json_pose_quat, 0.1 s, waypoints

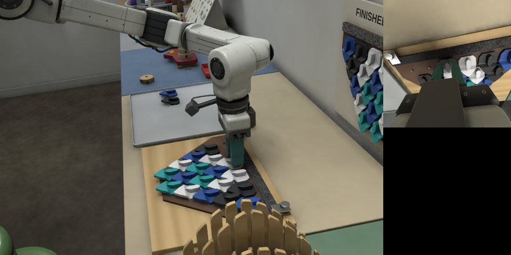R 813 -235 842, 0 0 -100, -1 -100 0, 23. Base. Camera 627 -957 1334, 11 87 -48, 98 -18 -10
{"arm": {"position": [0.813, -0.235, 0.842], "rotation": [0.000, -1.000, 0.005, -0.001], "gripper": 0.023}, "base": [0.000, 0.000, 0.000]}

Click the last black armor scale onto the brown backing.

{"arm": {"position": [0.801, -0.193, 0.867], "rotation": [-0.001, -1.000, 0.005, 0.000]}, "base": [0.000, 0.000, 0.001]}
